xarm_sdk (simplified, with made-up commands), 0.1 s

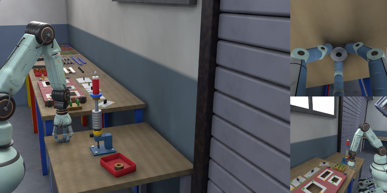R 303 130 15, 0 0 -100, -49 87 0, 29, tips 0 -22 146, 19 11 146, -20 12 146. Base. Camera -319 -1431 753, 57 77 -29, 80 -60 0
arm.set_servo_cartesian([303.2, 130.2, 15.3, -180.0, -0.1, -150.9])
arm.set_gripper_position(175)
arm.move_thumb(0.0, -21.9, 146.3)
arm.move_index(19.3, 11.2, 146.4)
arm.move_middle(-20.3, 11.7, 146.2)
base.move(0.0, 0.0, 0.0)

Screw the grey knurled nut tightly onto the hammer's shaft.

arm.set_servo_cartesian([303.2, 130.2, 22.3, -180.0, -0.1, -150.9])
arm.set_gripper_position(83)
arm.move_thumb(0.0, -12.7, 142.8)
arm.move_index(8.0, 4.6, 140.8)
arm.move_middle(-8.8, 5.2, 140.5)
base.move(-0.1, -0.1, 0.0)
